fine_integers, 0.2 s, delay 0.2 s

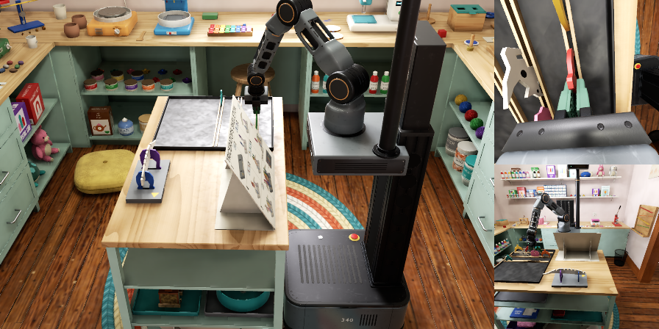R 370 -313 840, -1 -29 -96, -100 2 1, 5. Base. Camera 362 1639 1879, 2 -83 -56, -100 -2 -1
36999,-31346,84032,20433,-20789,2909,529,0,0,0

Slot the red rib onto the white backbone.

38234,-30040,88139,20939,-20358,3058,286,1,0,-3
